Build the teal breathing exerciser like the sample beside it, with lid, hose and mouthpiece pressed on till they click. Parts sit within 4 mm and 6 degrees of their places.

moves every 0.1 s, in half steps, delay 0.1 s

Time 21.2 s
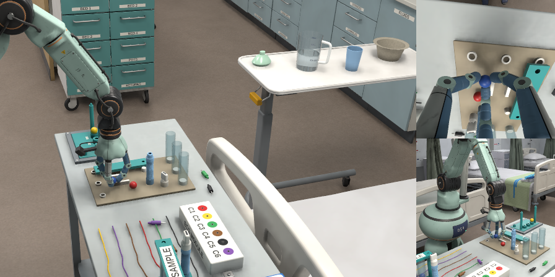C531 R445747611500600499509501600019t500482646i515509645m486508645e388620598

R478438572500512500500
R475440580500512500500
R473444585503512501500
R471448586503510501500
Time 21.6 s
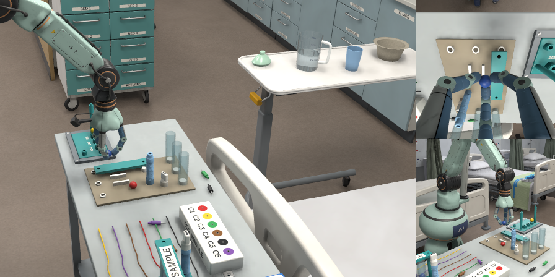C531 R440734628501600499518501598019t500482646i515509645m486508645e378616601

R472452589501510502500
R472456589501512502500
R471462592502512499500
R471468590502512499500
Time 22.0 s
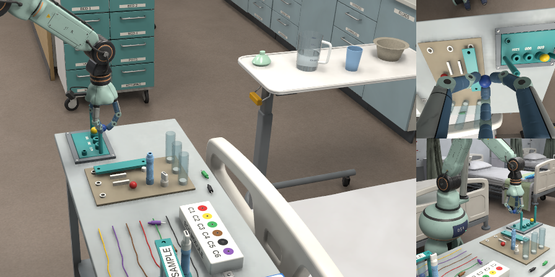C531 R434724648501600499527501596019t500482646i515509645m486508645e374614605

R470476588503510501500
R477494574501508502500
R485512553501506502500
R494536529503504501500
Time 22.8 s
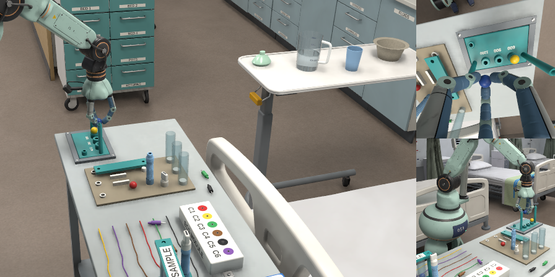C531 R428738666500600500534500594019t500482646i515509645m486508645e379622617

R500542500
R499520498
R499508498
hold
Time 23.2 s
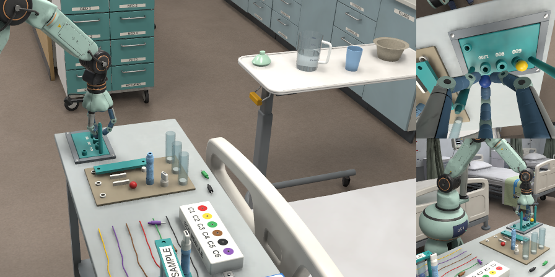C531 R428744666500600500534500594019t500482646i515509645m486508645e381624619

hold
R500514500
R498528501
R498532501t500508497i492495497m509496496
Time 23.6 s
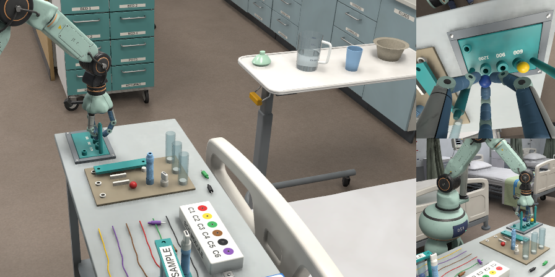C531 R428747666500600500534500594019t500482646i515509645m486508645e382625620

R498528501t500506497i494496497m507497497
R500518500t500502499i498499499m502499499
R500508500t500498500i501500500m499500500
Rt500497500i502501500m497501500
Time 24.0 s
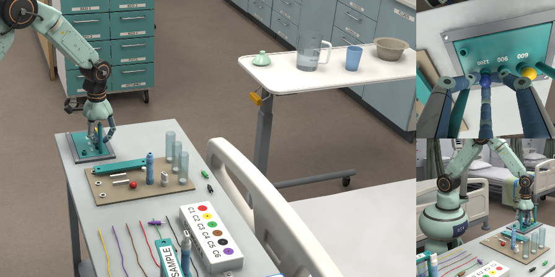C531 R428751666500600500534500594020t500481646i516509646m485509646e384627622

hold
hold
hold
Rt500499500i501501500m498501500
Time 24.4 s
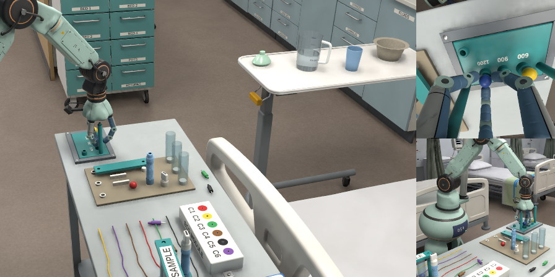C531 R428751666500600500534500594024t500479646i517510646m483510646e384627622

Ri502501501m498501501
R500494500t500499501m498501501
R500484500
R500464500t500498500i502501500m498501500
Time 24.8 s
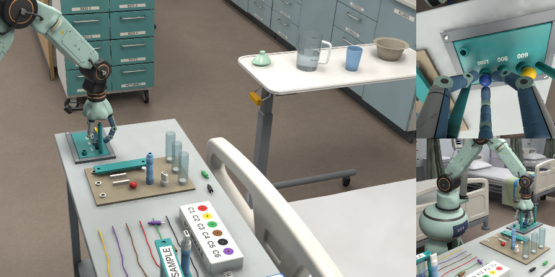C531 R428749666500600500534500594028t500478647i519511647m481511646e383626621

R500440500t500498500m498501500
R500420500498502501500i502501500
R500406500498506501500
R504406494500510500500
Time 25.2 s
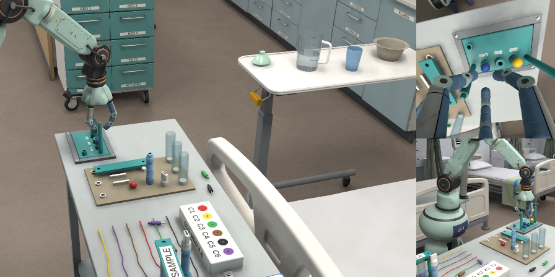C531 R428733666500600500536500593032t500476646i520512647m480512646e377620615

R511416482500516500500
R523438463498522501500
R535464442498524501500
R544490427500524500500
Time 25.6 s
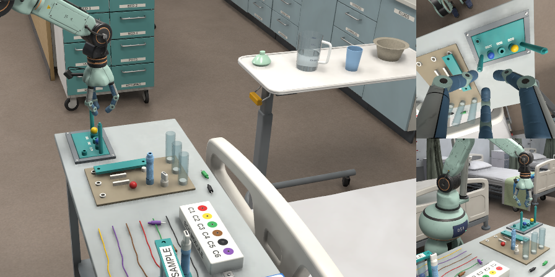C531 R433719658500600500550500587032t500476647i521512647m479512646e374615608

R550512420500526500500
R551528418500528500500
R551538418499528498500
R548542421497528499500
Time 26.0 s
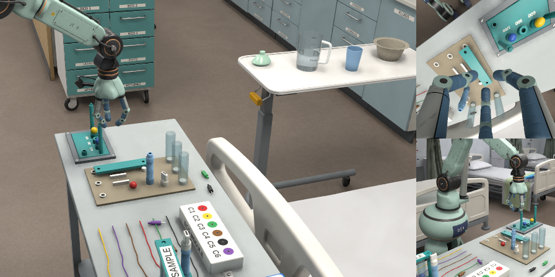C531 R444724640500600500567500575032t500476647i521512647m479512646e378616603

R547548424497528499500
R547552424499528498500
R545552425500528500500
R543552430500528500500
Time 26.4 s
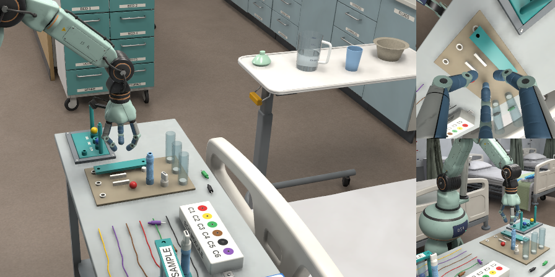C531 R454735623500600500581500559032t500476647i521512647m479512646e387620601

R539550436499526498500
R532540448499520498500
R520526467499512498500
R510516482497506499500
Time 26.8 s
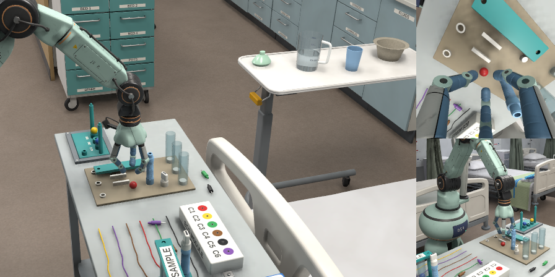C531 R460744611500600500589500545032t500476647i521512647m479512646e395625598

R504506494
R502502499500502500500
hold
hold
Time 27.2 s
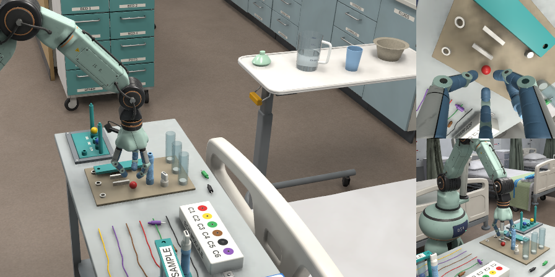C531 R461744610500600499590500544032t500476647i521512647m479512646e396626598

R498512501500498500500
R499526503
R501536502
R500538500502498499500t500505500i496498500m504497500
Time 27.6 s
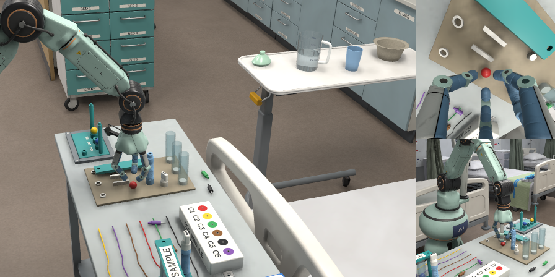C531 R461749611500600499590500544032t500476647i521512647m479512646e398628599

R498534501
R500524500t500505500i496498500
R500512500t500502499i497498499m503498499
R500504500t500505498i493496497m507496497
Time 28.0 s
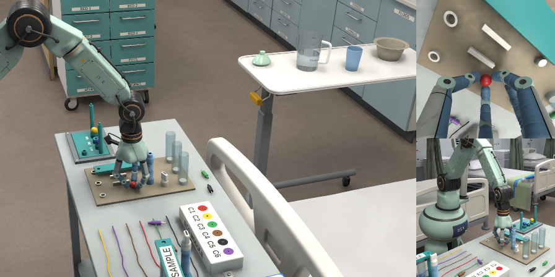C531 R461755611500600500589500545022t500481646i517510647m483509646e401630599

Rt500502499i498499499m502499499
Rt500504499i494497498m506497498
R500498500t500507498i491495496m509495496
R500488500t500508497i490494495m510495495
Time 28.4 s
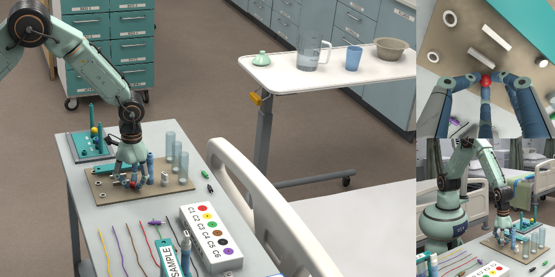C531 R461755611500600500589500545019t500483646i515509646m485508646e400630599

R499474503
R492452512500502500500
R485436524500504500500
R473430543500504500500
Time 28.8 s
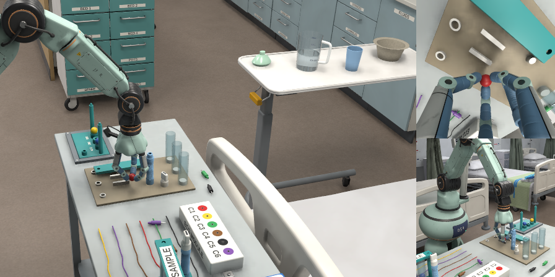C531 R459745614501600500590499544018t500483646i515508646m485508646e395625599

R467430559500504500500
R462436570
R457444574501504502500
R456454577
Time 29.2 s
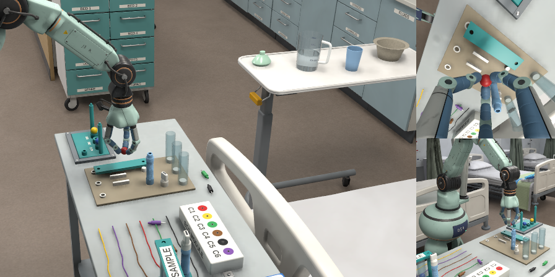C531 R451731628501600500591499541018t500483646i515508646m485508646e384619602

R455460580501504502500
R452466583
R450472584500504500500
R449480587501504502500
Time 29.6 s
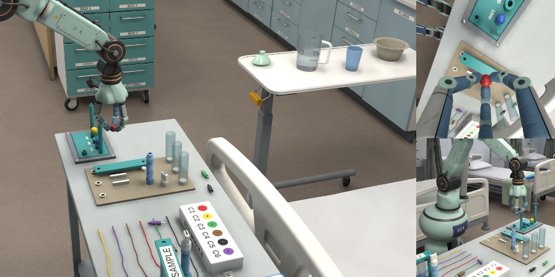C531 R440723647501600499592499539018t500483646i515508646m485508646e377616606

R450490588501504502500
R449504587
R450520584501504502500
R459542574
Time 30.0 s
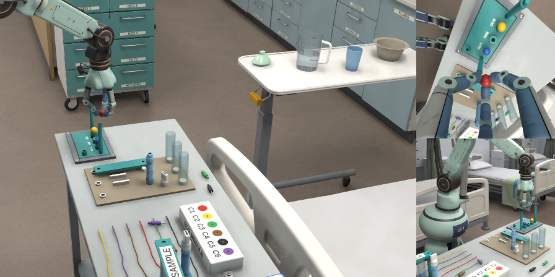C531 R429724666500600499593500536018t500483646i515508646m485508646e375618613

R469560558502502499500
R481572535502504499500
R490574516i490495495m508495496
R495558504
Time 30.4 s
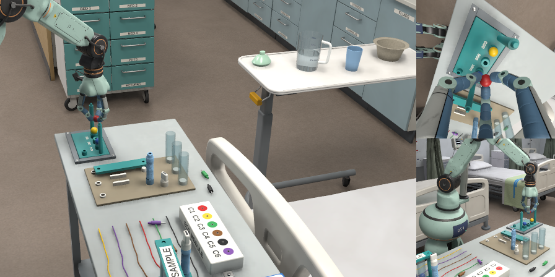C531 R425736674500600499594500534018t500483646i515508646m485508646e378622620

R500536500
R500514500
R500504500
hold
